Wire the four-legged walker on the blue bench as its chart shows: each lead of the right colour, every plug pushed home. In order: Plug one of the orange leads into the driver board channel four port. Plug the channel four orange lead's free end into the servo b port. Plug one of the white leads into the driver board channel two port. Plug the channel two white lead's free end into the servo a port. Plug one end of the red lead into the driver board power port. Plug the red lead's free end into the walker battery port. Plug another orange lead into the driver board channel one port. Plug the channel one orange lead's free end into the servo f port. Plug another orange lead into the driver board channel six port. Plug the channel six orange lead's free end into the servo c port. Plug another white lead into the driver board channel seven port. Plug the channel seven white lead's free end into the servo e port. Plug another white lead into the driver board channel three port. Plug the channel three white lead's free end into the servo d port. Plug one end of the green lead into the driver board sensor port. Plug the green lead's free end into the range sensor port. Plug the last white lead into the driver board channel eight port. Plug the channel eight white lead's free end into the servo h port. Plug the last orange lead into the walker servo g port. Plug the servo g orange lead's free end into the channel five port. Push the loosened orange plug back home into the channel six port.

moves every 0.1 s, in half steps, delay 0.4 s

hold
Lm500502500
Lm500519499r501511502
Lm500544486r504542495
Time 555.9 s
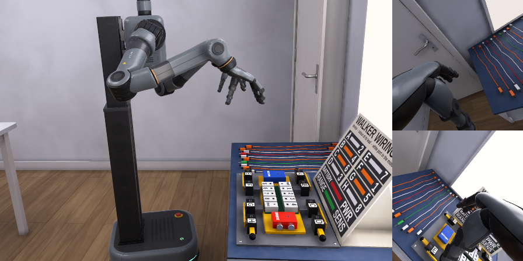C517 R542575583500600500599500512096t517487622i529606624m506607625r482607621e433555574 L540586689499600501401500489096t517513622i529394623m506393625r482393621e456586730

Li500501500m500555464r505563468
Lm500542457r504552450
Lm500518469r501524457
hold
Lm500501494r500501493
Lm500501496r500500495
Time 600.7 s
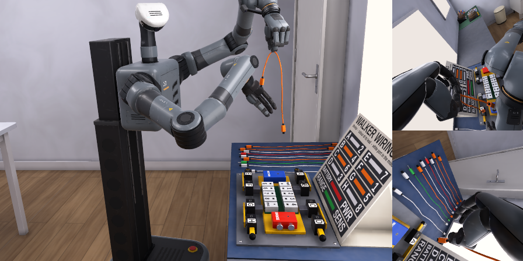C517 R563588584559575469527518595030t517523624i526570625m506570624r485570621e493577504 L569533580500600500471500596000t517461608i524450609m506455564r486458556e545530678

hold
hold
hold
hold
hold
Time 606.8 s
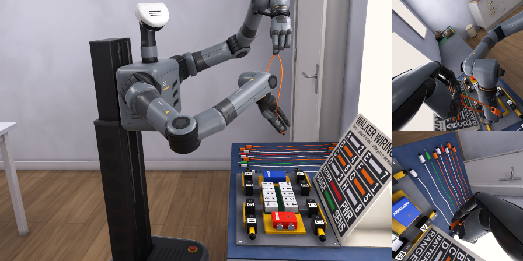C517 R574601569556577470520523595000t514541622i524559626m506555623r487549621e486580501 L571536575500600500506500600000t517461608i524450609m506455564r486458556e547533669

R486510400530516503500 L515550429500500500500
R488510400530516503500t508536480i497470486m500490496r500499500 L515548429
R486510400532516503500 L513546425
R486514402532516503500 L509544424
R486528406530516503500 L505552424
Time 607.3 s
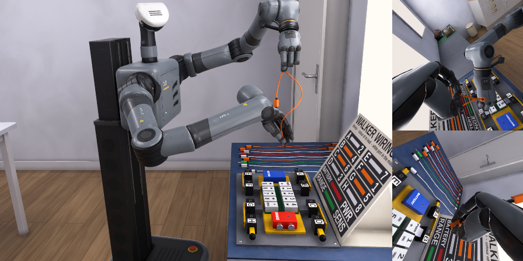C517 R570604546551585485532497595000t514540622i525559626m506554623r487549621e463586493 L574547557499600500507500600000t517461608i524450609m506455564r486458556e547537653

R487544414526514503500i497468485m500490494r500499500 L503562430
R492568440518510503500 L502578448e480524457
R497586468510506502500 L501590470e498536488
R500586490504504502500 L502586490
R500574500 L500574500
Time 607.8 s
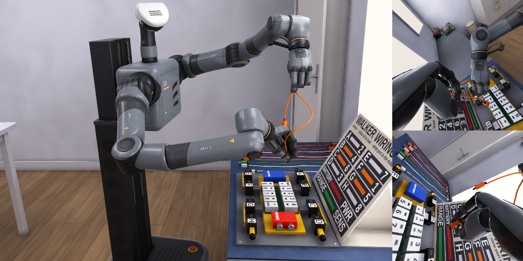C517 R566608517548588506547468582000t510544621i524558626m506554624r487548621e450592494 L577561534499600501507499600000t517461608i524450609m506455564r486458556e541540632

R498558500 L500558502
R498544500 L500542500
R500522500 L498522500
hold
hold
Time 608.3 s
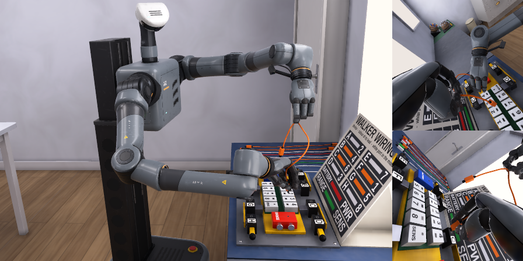C517 R565629508547587513552461576000t508544621i524557626m506555624r487548621e449601499 L577584526499600500507500600000t517461608i524450609m506455564r486458556e540549627

hold
L500498500
hold
hold
Rt511527487i498476490m500491496
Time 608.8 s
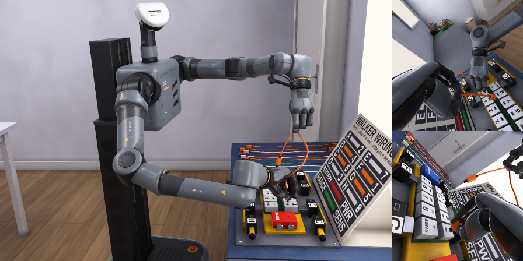C517 R565635508547588513552461576000t508544621i524557626m506555624r487548621e449603501 L577590526499600500507500600000t517461608i524450609m506455564r486458556e541553628

Rt504511496i499491497m500497498
Rt500499500i500501500m500501500
Rt500499500r500502500
Rt500499500i500501500m500502500r500503500
Rt501499500i500501500m500502500r500503500
